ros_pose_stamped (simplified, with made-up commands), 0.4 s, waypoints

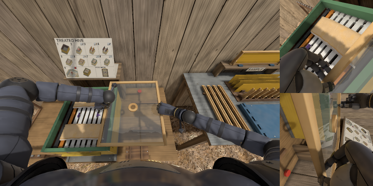R 468 -147 361, 76 8 -65, -3 100 9, 4, tips 16 33 123, 16 60 127, 6 45 63, -10 43 56, -22 42 51. L 463 245 360, 0 -9 -100, -28 -95 9, 13, tips 14 -35 125, 22 -66 125, 3 -60 125, -10 -43 56, -22 -41 51. Base. Head 0 54. Camera 125 0 1009, 58 0 -81, 0 -100 0
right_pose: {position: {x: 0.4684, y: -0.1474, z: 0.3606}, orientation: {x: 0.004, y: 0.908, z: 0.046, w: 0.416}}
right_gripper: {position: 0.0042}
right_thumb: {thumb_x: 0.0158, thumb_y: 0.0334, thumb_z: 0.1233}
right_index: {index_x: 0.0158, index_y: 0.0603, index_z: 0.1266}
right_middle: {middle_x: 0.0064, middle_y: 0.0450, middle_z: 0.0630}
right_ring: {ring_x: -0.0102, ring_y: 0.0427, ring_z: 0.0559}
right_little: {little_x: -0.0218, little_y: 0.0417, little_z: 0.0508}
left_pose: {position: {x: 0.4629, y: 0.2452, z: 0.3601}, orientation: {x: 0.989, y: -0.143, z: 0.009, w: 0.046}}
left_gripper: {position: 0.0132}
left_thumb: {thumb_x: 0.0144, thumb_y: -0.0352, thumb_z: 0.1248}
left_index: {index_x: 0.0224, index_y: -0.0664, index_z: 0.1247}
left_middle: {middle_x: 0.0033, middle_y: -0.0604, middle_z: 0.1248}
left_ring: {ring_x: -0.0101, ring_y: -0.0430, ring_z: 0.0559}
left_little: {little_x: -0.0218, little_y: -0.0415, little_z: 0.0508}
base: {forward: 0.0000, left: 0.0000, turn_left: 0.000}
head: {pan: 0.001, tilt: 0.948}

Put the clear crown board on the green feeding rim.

right_pose: {position: {x: 0.4629, y: -0.0496, z: 0.3628}, orientation: {x: 0.005, y: 0.907, z: 0.043, w: 0.418}}
right_gripper: {position: 0.0000}
right_thumb: {thumb_x: 0.0198, thumb_y: 0.0713, thumb_z: 0.1029}
right_index: {index_x: 0.0258, index_y: 0.0130, index_z: 0.0956}
right_middle: {middle_x: 0.0063, middle_y: 0.0444, middle_z: 0.0635}
right_ring: {ring_x: -0.0103, ring_y: 0.0429, ring_z: 0.0556}
right_little: {little_x: -0.0211, little_y: 0.0409, little_z: 0.0516}
left_pose: {position: {x: 0.4561, y: 0.3473, z: 0.3618}, orientation: {x: 0.988, y: -0.146, z: 0.008, w: 0.045}}
left_gripper: {position: 0.0000}
left_thumb: {thumb_x: 0.0111, thumb_y: -0.0785, thumb_z: 0.0998}
left_index: {index_x: 0.0206, index_y: -0.0451, index_z: 0.1168}
left_middle: {middle_x: 0.0051, middle_y: -0.0395, middle_z: 0.1136}
left_ring: {ring_x: -0.0102, ring_y: -0.0432, ring_z: 0.0558}
left_little: {little_x: -0.0214, little_y: -0.0415, little_z: 0.0508}
